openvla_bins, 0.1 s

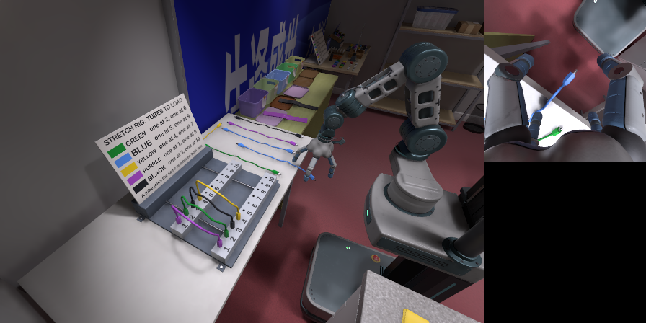R 320 24 1013, -9 72 68, -51 56 -65, 150, tips 0 -84 158, 85 0 158, 0 85 158, -85 0 158. Base. Camera 1515, 1 -75 -66

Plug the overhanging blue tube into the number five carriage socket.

128 128 128 126 133 131 212 128 132 128 124 128 128 128 123 128 132 128 128 128 128 128
